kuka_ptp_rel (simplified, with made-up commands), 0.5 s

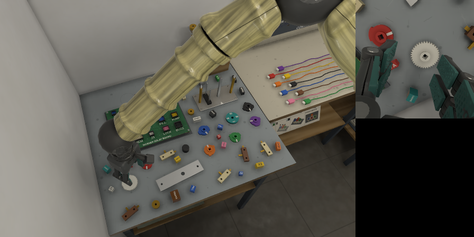R joints 122 -4 39 92 -49 -44 48, 727 139 901, 3 0 -100, -26 96 -1, 58. Torso joints 658. Base. Camera 396 245 1679, 39 -38 -84, -71 -70 -2

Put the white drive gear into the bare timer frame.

PTP_REL {A1 -3.49, A2 -1.13, A3 1.73, A4 -4.20, A5 0.00, A6 -3.64, A7 -6.10}
